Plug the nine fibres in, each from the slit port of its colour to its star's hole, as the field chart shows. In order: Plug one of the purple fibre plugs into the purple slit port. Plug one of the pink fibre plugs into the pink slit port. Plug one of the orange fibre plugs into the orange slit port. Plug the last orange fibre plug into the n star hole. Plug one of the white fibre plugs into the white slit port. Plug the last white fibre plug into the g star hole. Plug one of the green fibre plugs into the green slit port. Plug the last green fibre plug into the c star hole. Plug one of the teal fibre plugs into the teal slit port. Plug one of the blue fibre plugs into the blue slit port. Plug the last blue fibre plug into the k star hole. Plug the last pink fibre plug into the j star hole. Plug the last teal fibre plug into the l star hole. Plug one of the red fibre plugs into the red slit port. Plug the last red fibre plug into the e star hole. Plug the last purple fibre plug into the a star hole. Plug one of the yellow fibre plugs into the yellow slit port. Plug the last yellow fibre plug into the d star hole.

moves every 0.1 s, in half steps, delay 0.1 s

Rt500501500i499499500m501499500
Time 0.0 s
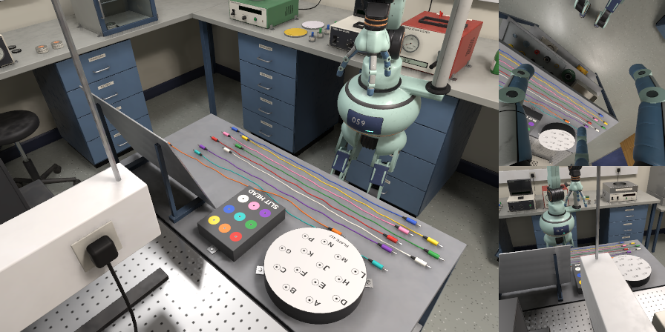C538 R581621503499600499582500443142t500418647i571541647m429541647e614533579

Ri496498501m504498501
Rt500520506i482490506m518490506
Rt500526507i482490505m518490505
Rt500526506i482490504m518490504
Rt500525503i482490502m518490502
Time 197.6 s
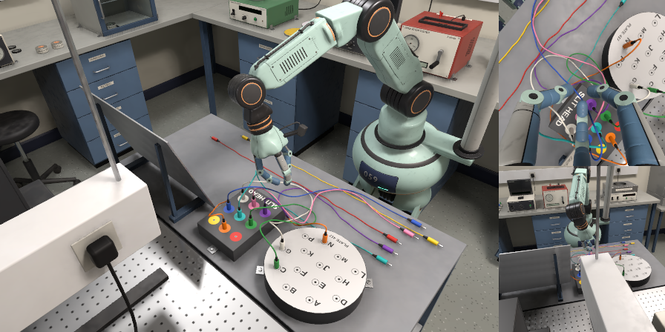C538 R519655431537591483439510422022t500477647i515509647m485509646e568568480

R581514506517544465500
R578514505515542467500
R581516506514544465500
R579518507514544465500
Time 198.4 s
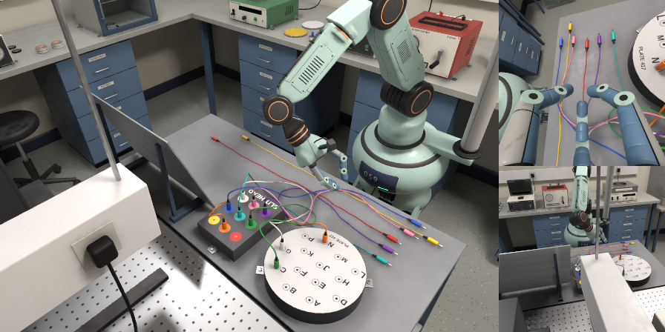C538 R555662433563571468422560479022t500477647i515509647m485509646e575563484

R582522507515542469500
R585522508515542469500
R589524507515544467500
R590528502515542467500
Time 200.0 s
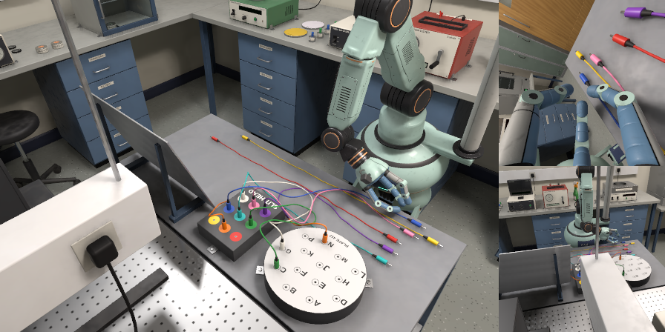C538 R597679426562550439464587535022t500477647i515509647m485509646e577564478

R532512462500502500500
R525518470
R516524481500502500500
R506524491
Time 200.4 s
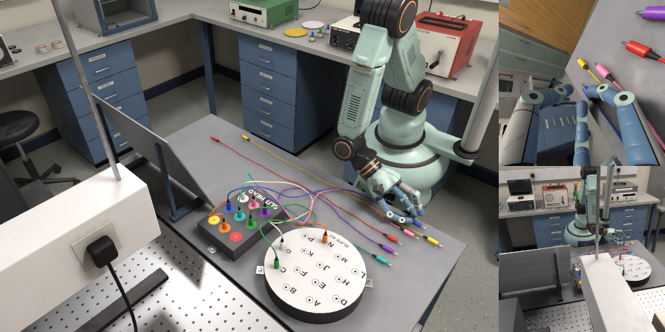C538 R602683420561550439465587535022t500477647i515509647m485509646e577567472

R503520498
R502512499
Rm499502501
Rm498504502
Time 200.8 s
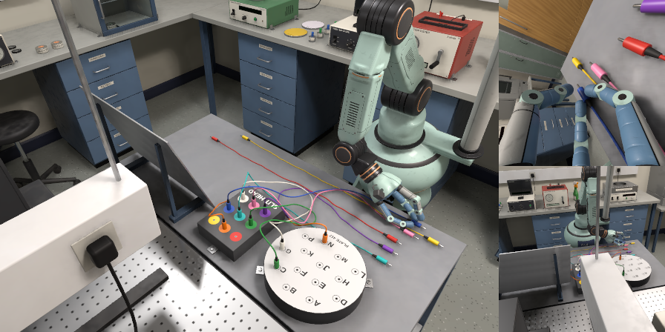C538 R602685420561550438465587535020t500477647i515504645m486506646e576569470

Rm498507503
Ri490498499m500505502
Ri484494491m505500501
Ri484494491m516494491
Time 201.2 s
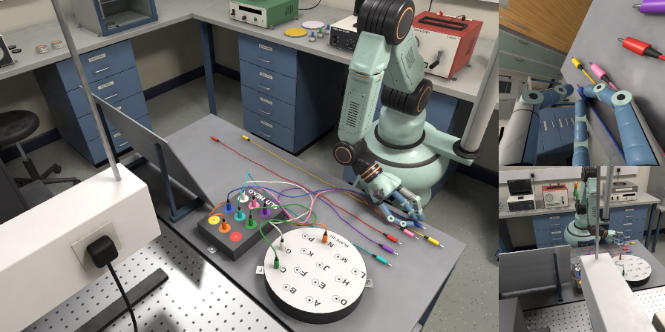C538 R602685419561550438465587535015t500477647i509502644m486505647e576569470

Ri484495490
Ri482499489
Ri480502489
Rm514498493
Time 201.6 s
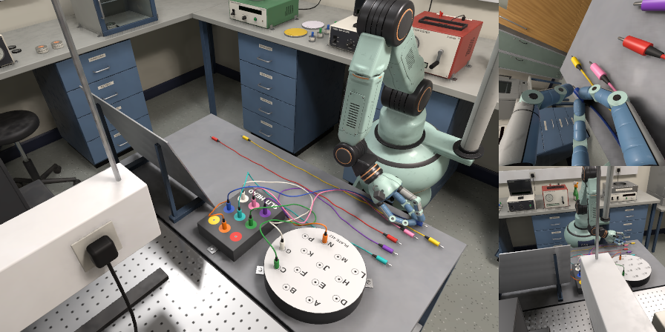C538 R602686419561550439465587535013t500477647i508499643m487503645e576569469

hold
Ri482500489
hold
hold
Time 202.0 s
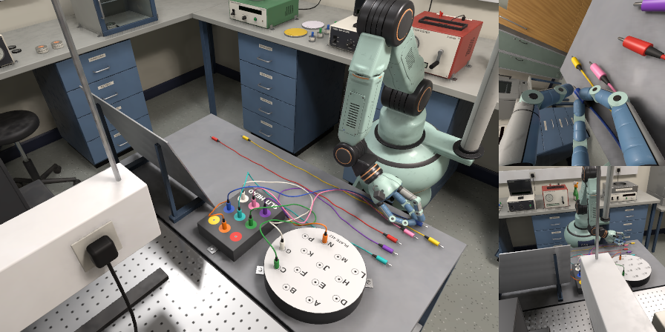C538 R602686419561550439465587535013t500477647i508500643m487503645e576569469

Ri483496489m517495490
Ri483497489
Rm517496491
Rm516497492
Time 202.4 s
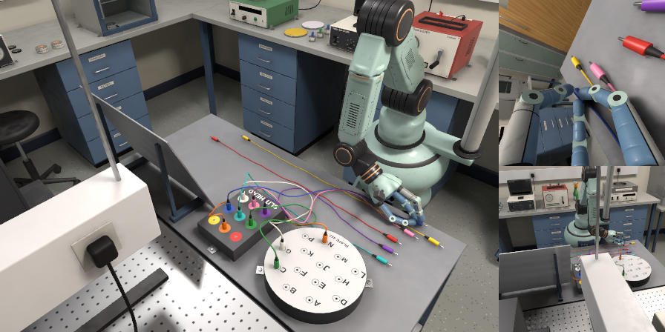C538 R602686419561550439465587535013t500477647i508499642m487502644e576569469

Ri483499490
hold
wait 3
R495484504
R490466507500500503500
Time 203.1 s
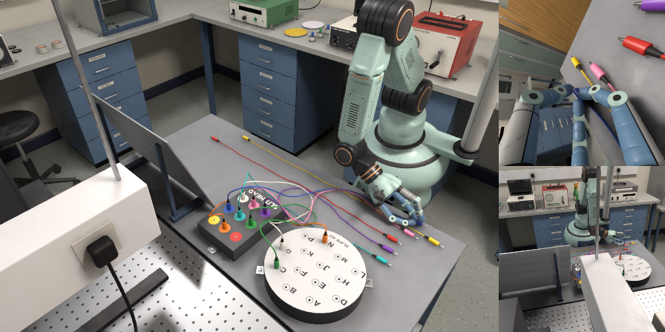C538 R602684419561550439465587535013t500477647i508499642m487502644e576568470

R483446510504496512500
R477438509507494517500
R484458505507496513500
R494488502
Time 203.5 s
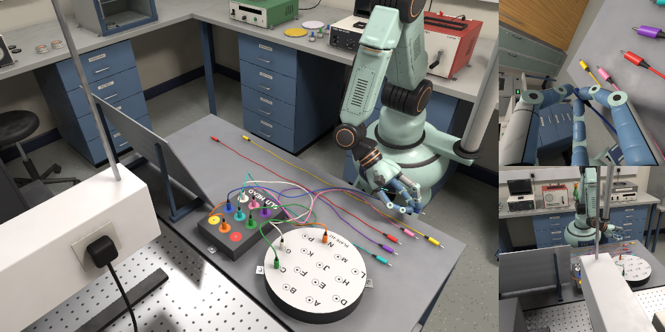C538 R598674422558558442456582537013t500477647i508499642m487502644e587558481

hold
hold
R470470489510492520500
R438442476516486540500
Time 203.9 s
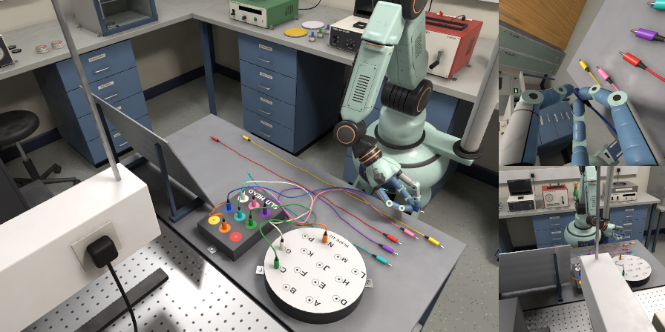C538 R595672421556563445451578539013t500477647i508499642m487502644e590556484

R427442467520484548500
R425456461521484549500
R424464456522484551500
R427468457522484551500
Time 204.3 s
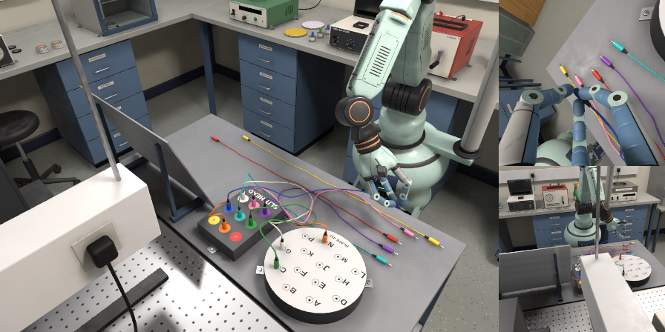C538 R579662413534586463422548541013t500477647i508499642m487502644e598552490

R430472457521484549500
R428474456519484550500
R431476456521484549500
R432476458522484551500
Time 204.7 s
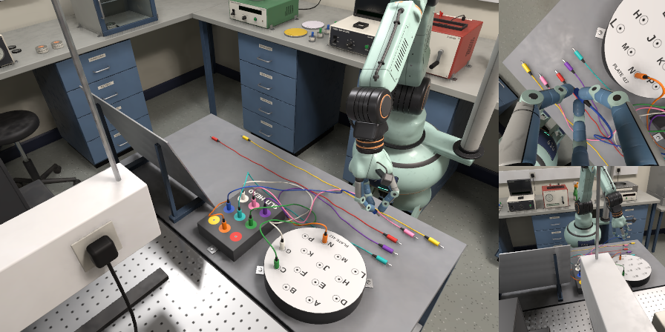C538 R562656405503598479407511535013t500477647i508499642m487502644e598554485

R430476457522484551500
R426478455522482551500
R421486456522482551500
R421498459522484551500
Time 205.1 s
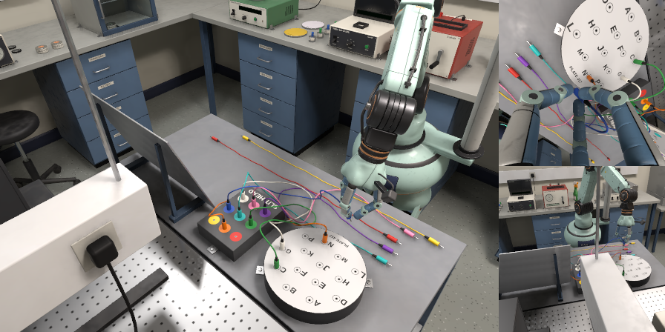C538 R545650395469595492407471522013t500477647i508499642m487502644e596558474

R420522464521484549500
R427544471517486544500
R447556484512490531500
R468556496508494519500
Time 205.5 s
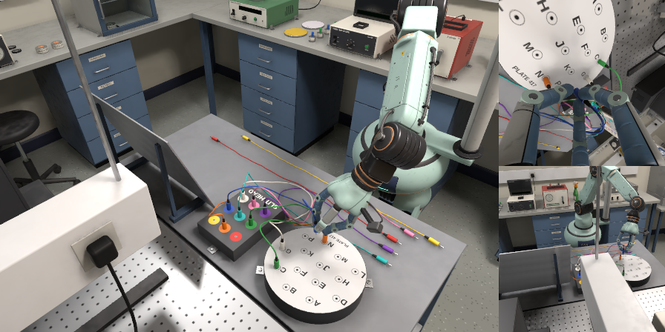C538 R529657389443582499418443509013t500477647i508499642m487502644e592566462

R481550504
R486538505
R494522505
hold
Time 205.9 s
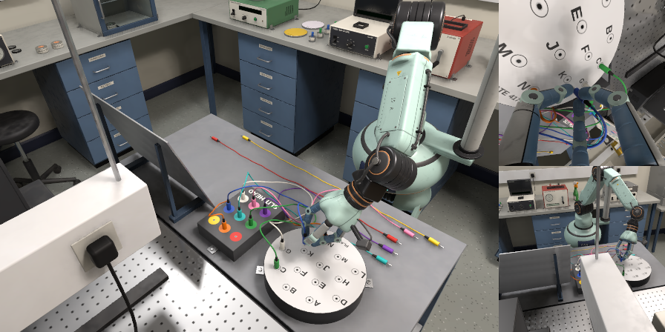C538 R526664389440580500420440507013t500477647i508499642m487502644e590570458

hold
R500500500
hold
hold
R503510500494500505500
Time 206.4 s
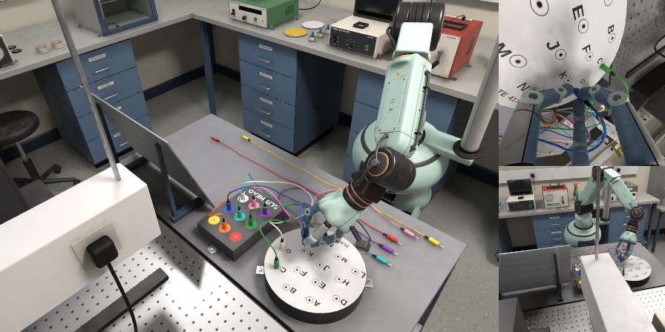C538 R526664390440580500420440507013t500477647i508499642m487502644e590570458

R507520500487500507500
R507518500
R501510502
R497506502
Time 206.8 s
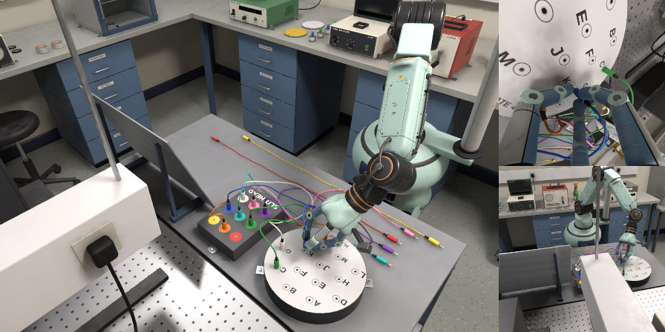C538 R527668389437578496422438510013t500477647i508499642m487502644e591569458

R495506504
R495506504
R497506502
R500508503
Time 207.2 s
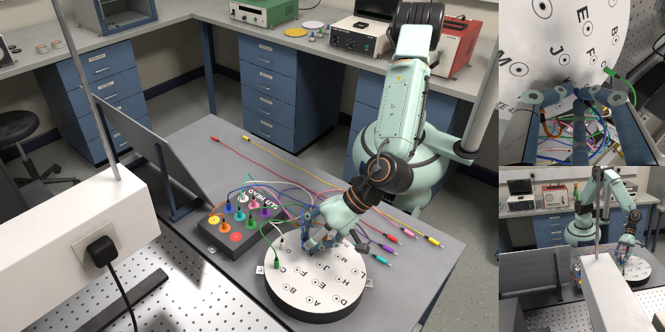C538 R526669390437578496422438510013t500477647i508499642m487501644e590570458

R503510500
R502512499
R502514499
hold
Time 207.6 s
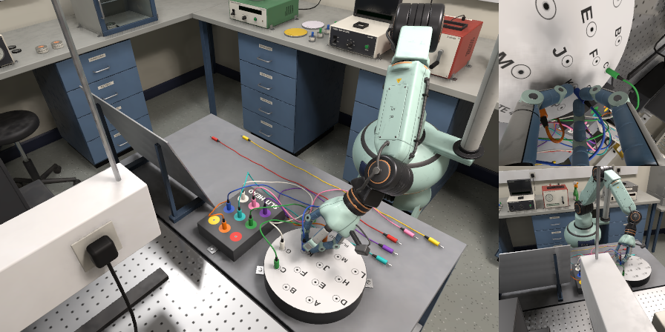C538 R526670390437578496422438510013t500477647i508500642m488502644e590570458

hold
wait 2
Ri507504499m493504499
hold
Ri507504499m493504499
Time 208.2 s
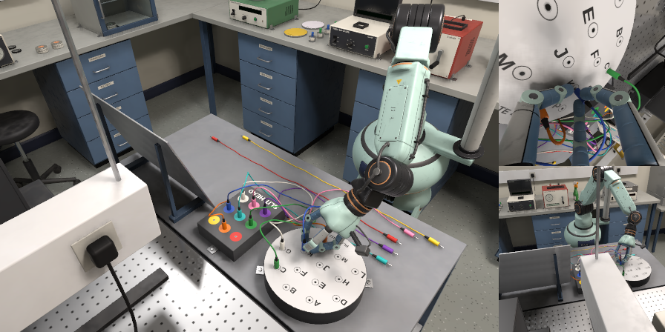C538 R526671390437578496422438510017t500478646i511502641m485504642e590570457

Ri508505499m493504498
Rt500497501i510506502m493504500
Rt500496501i508504502m495502501
Ri504502503m498501502
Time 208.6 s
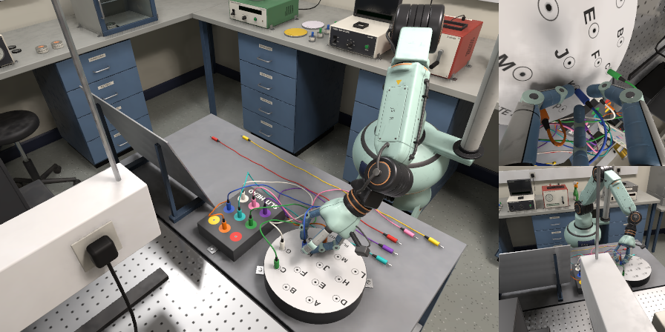C538 R526671390438578496422438510030t500479646i521508642m477508642e590570457

Rt500495502
Rt500494502
Rt500494503
Rt500493503
hold
R500504500500500497500t500499500i499504503m501505503
R494502502504500478500
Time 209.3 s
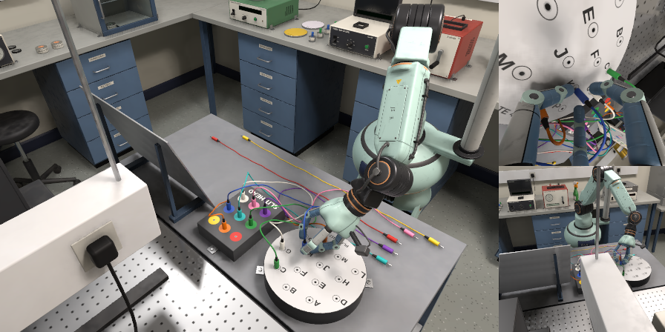C538 R526671390438578496422439510031t500478646i522509644m477509644e590570458

R488498501508498457500t500499500i498503502m502503503
R484494499509498447500i498500500m503500501
R488494497509498447500t500501500m501500500
R492496496504498465500t500505499i495497498m504498498
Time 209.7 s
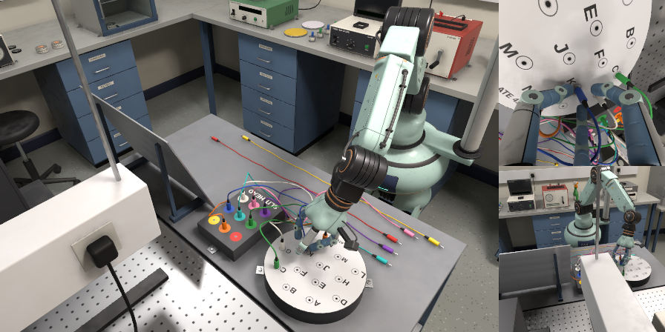C538 R525671390469595501405469506031t500478646i520512646m479512647e583574458

R498498497t500499500i501500500m500499500
Rt500499501i500500501m501499501
Rt500497501m500500501
Rt500499500
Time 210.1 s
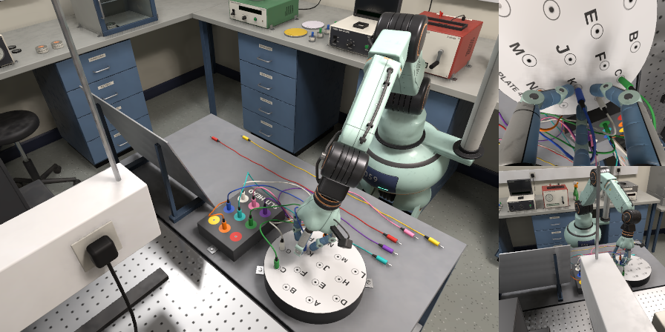C538 R525670390474597501404474506030t500477647i520511647m480511647e581575457

Rt500506500i495498500m505498500
R500500503t500506500i495497500
R501500504i495497500m505497500
Rt500506500i495497500m505497500
Rt500505500i495497500m505497500
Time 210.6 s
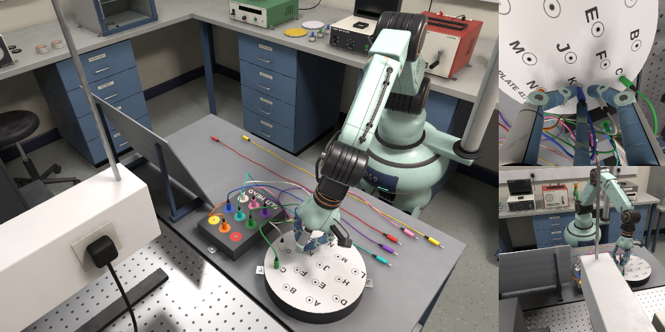C538 R525670390474597501404474506017t500484647i514508647m485509647e581574458

Rt500506500i495497500m505497500
Rt500500499i495497500m505497500
Ri499499499m505497499
Rt500503499i497498499m502499499
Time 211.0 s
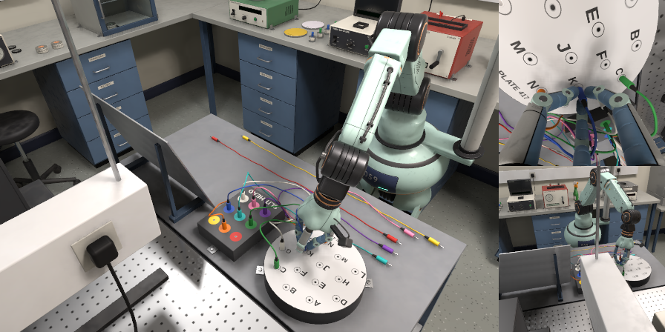C538 R525670390474597501404474506010t500485647i511506648m490506647e581574458

R500500500t500514494i485491490m514492491
Rt500522489i475486483m523487483
R500504500t500522488i475486481m524486482
R500510500
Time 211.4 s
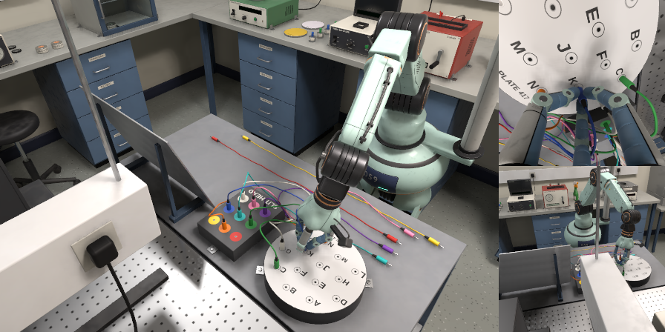C538 R525670390474597501404474506006t500488647i509506647m491506646e581574457

R498514501t500522487i475485480m524486481
R497518500t500524485i472483477m527484478
R497520500t500526484i470482474m529482475
R497522500t500526483i468481472m530481473
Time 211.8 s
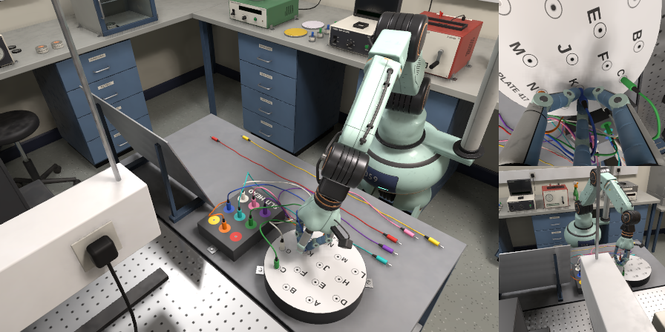C538 R525672390474597501404474506005t500489646i509506646m492506646e581575457

R497516500
hold
R497510500
R496506501
R496504501
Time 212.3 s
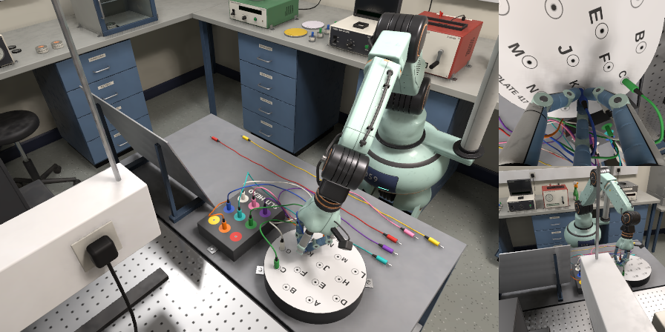C538 R525672390474597501404474506005t500489646i509506646m492506646e581575457

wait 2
Rt500495498i501500498m498501498
Rt500491498i507504500m493504500
Rt500491497m493504499
Rt500491497i507506500m493505499
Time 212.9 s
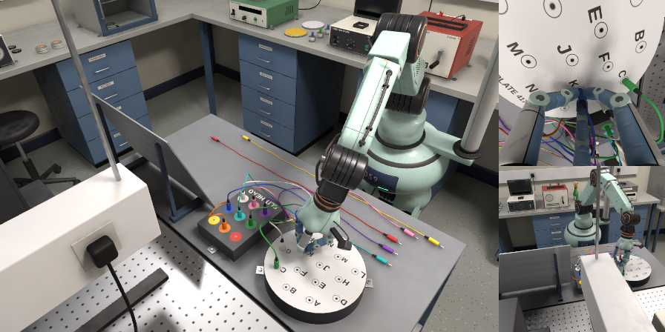C538 R525673390474597501404474506014t500484644i512507645m488507645e581575457

Rt500493502i503502501m496502501
Rt500497504i500500501m499500502
Ri499498501m501499502
Rt500501504
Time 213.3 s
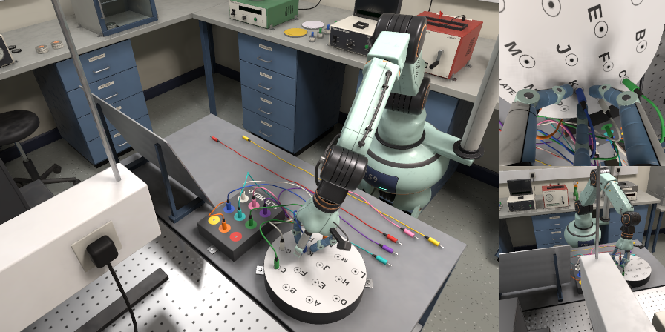C538 R525673390474597501404474506025t500477645i516511647m483510646e581575457

Rt500501503
Rt500500503i499499500m501499500
Rt500498502
Rt500496501
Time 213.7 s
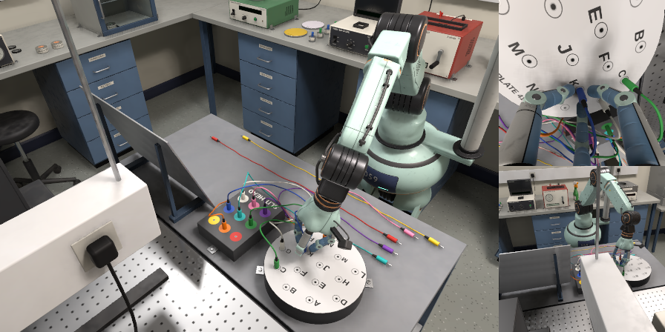C538 R525672390474597501404474506021t500480648i515509647m485509646e581575457

R497504500t500494499
R500484500t500492497
R503458500500500500500t500492497
R514426505497504492500t500498499
